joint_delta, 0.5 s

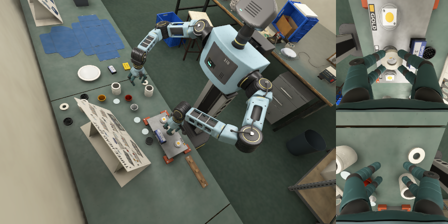R joints 40 56 -50 104 -116 91 37, 454 -284 76, 1 1 -100, -100 -1 -1, 46, tips 19 -31 131, 19 31 131, -19 31 131, -19 -31 131. L joints 85 41 -104 109 -100 74 70, 426 130 87, 1 -1 -100, 100 0 1, 23, tips 20 19 129, 19 -21 130, -19 -21 130, -19 21 130. Torso joints 731. Base. Camera 801 388 944, -41 -36 -84, -85 50 19

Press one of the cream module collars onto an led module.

R501499500499499500500501t500499500r500500500 L497650487543487484401485t498476488i500540476m500541475r500459474 B500500500
